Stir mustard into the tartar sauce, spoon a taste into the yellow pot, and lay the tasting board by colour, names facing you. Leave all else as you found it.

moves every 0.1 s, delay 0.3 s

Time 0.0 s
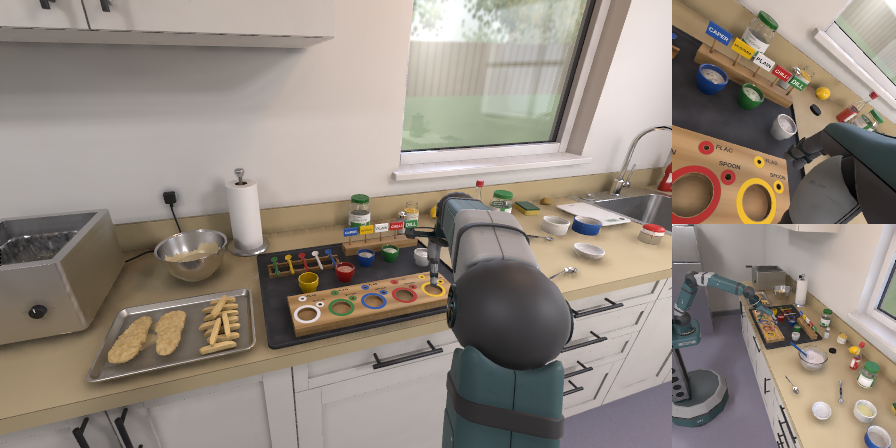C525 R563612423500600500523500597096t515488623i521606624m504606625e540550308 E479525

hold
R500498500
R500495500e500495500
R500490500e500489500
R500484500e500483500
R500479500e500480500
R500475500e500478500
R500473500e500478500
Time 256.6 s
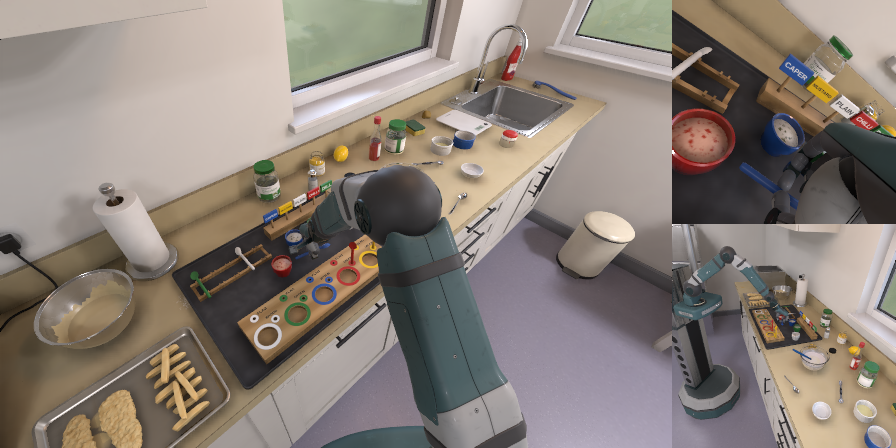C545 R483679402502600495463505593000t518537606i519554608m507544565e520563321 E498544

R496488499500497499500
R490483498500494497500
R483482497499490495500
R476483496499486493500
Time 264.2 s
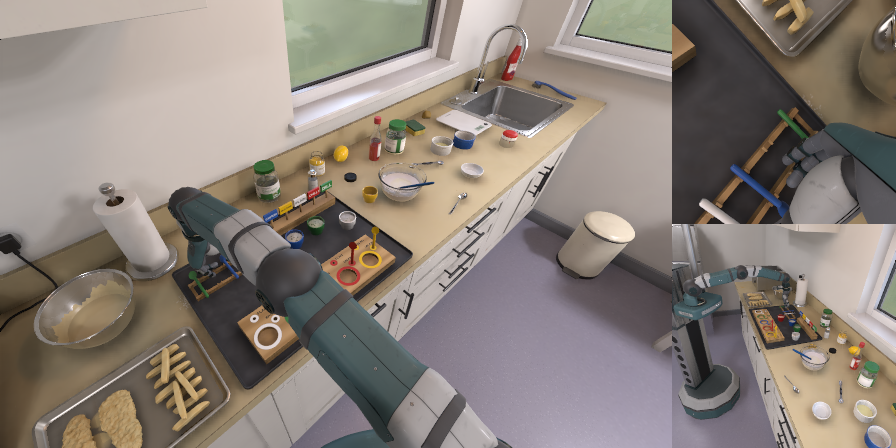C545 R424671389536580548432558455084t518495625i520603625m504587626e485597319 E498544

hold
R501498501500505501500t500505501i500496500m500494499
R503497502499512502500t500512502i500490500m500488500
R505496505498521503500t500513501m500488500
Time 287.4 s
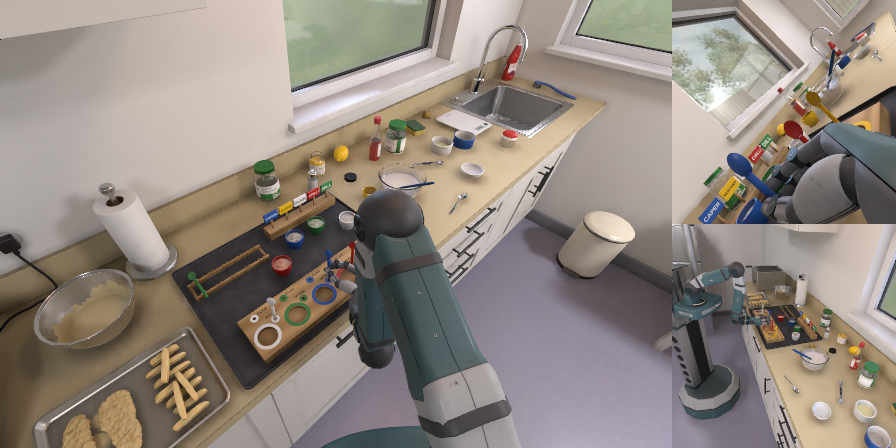C545 R498668379419501558558500581004t516537625i525556626m506555625e521583335 E498544

R500503500500500500500t499507498i498495498m500497499
hold
R500501500
hold
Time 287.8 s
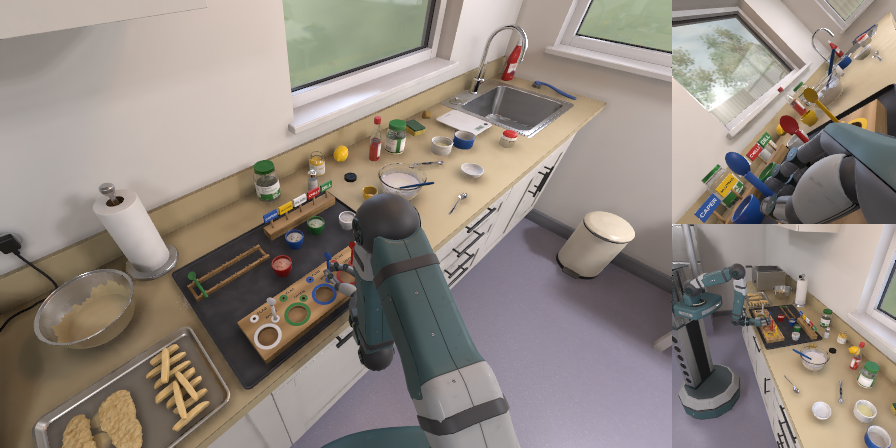C545 R498670379419501558558499581004t518537625i525556626m506555625e520585336 E498544

R500499500
R500497500
R502494500498500504500t497507498
R503492501496501508500
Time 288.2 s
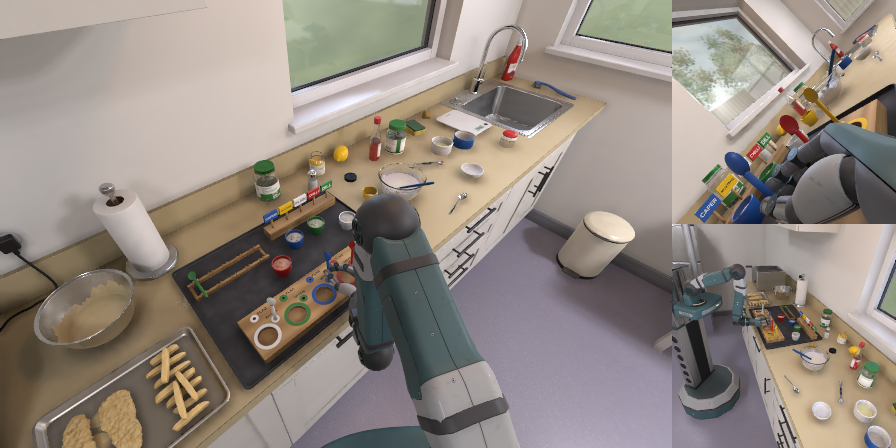C545 R498671379419501558558499581004t518537625i524555626m506555626e520585336 E498544

R505493502495501512500
R505494502494501513500
hold
R502499500498500503500i500497499
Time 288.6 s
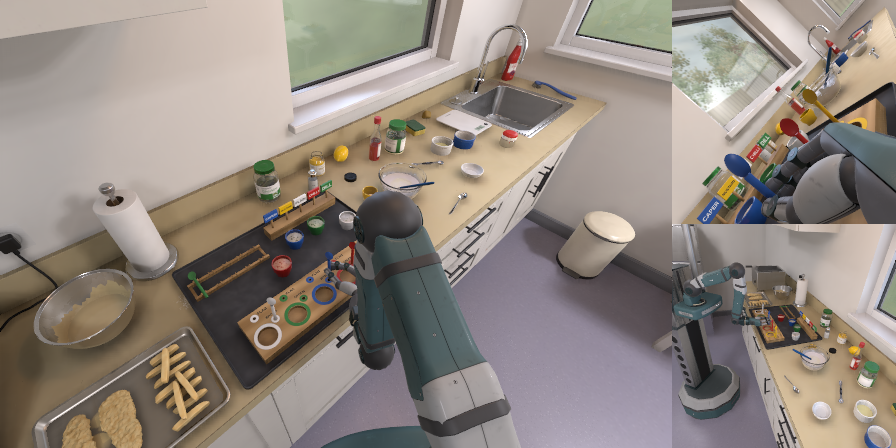C545 R499668379419499558558504581004t516536625i524555626m506556626e521583335 E498544

R501500500
hold
hold
R499501499501500497500
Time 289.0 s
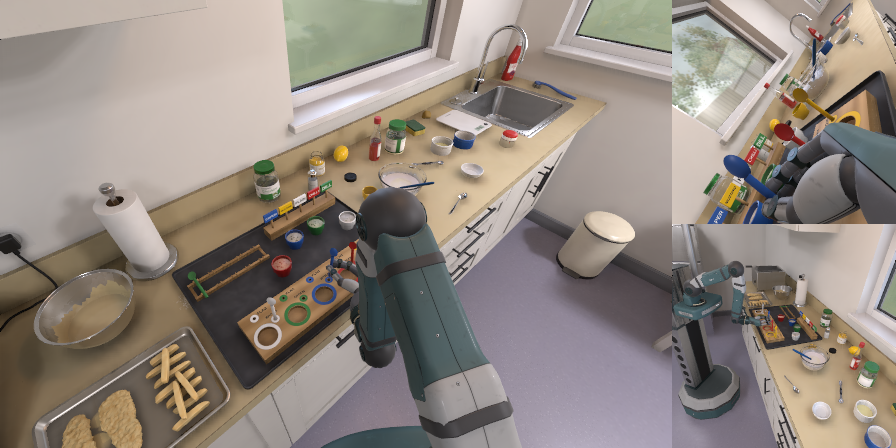C545 R500667380420492559558516580004t515536625i524555626m506556626e522581334 E498544

R498502498502499493500
R497503497503499491500
R497503497503499492500
R498505498502499495500
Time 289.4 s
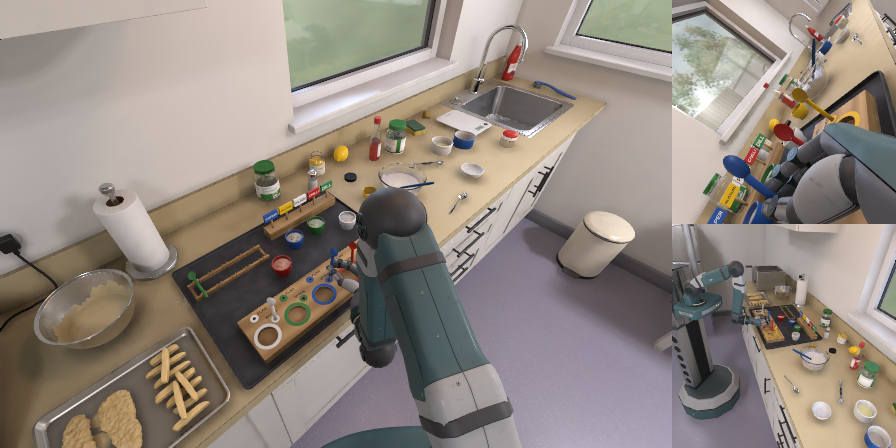C545 R500667380420493559558515580004t515536625i524555626m506556626e522581334 E498544

R499506499
R499507500
R500506500
R500504500
